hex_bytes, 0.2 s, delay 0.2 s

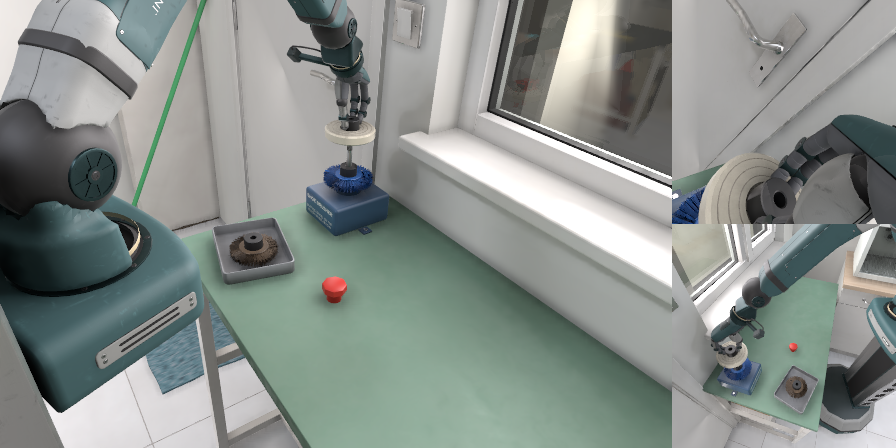R 42 386 997, 0 100 0, 48 0 88, 30, tips 15 24 124, 21 69 125, 4 69 125. Camera 625, 2 55 84, 100 -3 0

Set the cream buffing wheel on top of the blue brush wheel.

7FC80282880280A7F7D89800800800800800800800800800
